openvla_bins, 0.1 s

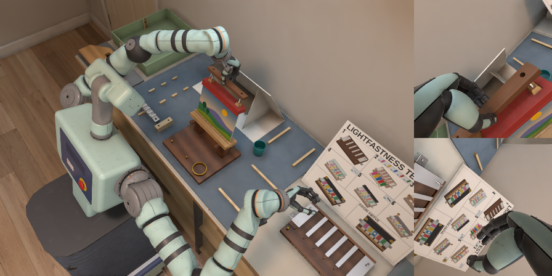R 323 206 1037, 88 47 7, 31 -68 66, 29, tips 12 18 104, 18 60 105, 4 60 105. L 72 -200 1198, -18 67 72, -75 38 -54, 18, tips 13 -24 104, 18 -55 105, 4 -56 104. Base. Camera 1192, 1 -58 -81

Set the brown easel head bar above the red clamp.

128 128 128 128 128 128 93 128 128 128 128 128 128 128 128 128 128 130 130 128 128 128 11 128 128 128 128 128 128 128 128 128 128 128 128
